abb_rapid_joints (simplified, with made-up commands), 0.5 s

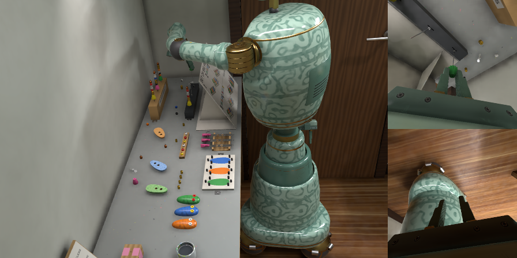R joints 6 35 -78 44 -81 27 -156, 53 -325 470, -23 30 -93, -80 -60 1, 30. L joints 92 6 -93 54 131 -95 140, 564 2 965, -11 -23 -97, 91 -42 0, 16. Torso joints 341. Base. Camera -776 1351 1866, 59 -58 -56, -75 -66 -11
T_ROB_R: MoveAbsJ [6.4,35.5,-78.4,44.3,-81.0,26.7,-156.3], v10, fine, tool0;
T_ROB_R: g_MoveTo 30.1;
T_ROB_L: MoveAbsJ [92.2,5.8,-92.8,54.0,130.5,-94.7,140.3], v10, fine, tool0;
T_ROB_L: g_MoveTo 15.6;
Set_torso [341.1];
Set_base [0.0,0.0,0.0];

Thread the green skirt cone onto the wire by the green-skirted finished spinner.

T_ROB_L: MoveAbsJ [87.9,4.8,-93.2,51.4,126.5,-91.0,136.8], v80, fine, tool0;
T_ROB_L: g_MoveTo 0.0;
Set_base [0.2,-0.1,0.0];
